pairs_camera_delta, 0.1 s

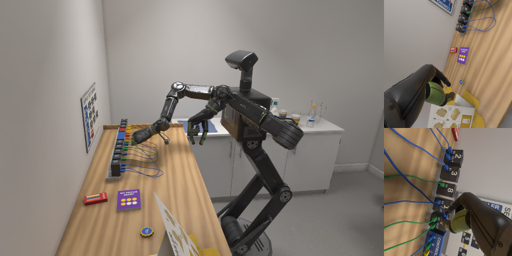R -350 96 1659, -65 37 66, -59 30 -75, 2, tips 15 34 124, 16 58 126, 7 45 63, -10 43 56, -22 42 50. L 21 56 1131, -6 99 -10, 96 3 -26, 8, tips 16 -30 125, 15 -62 126, 6 -43 74, -10 -40 66, -21 -39 59. Base. Camera 781, 3 -94 -35

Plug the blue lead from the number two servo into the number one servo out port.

R: position x=-11 y=+7 z=-3 rotation rx=-0.5 ry=-7.7 rz=-3.7 grip=-2 thumb thumb_x=+1 thumb_y=+14 thumb_z=-4 index index_x=+2 index_y=-14 index_z=-5 middle middle_x=-1 middle_y=+0 middle_z=+0 ring ring_x=+0 ring_y=+0 ring_z=+0 little little_x=+1 little_y=-1 little_z=+1 | L: position x=+0 y=+0 z=+0 grip=+1 thumb thumb_x=+0 thumb_y=+0 thumb_z=+0 index index_x=+1 index_y=+0 index_z=+0 middle middle_x=+0 middle_y=+0 middle_z=-1 ring ring_x=+0 ring_y=+0 ring_z=+0 little little_x=+0 little_y=+0 little_z=+0 | base forward=+0 left=+0 turn_left=+0.0
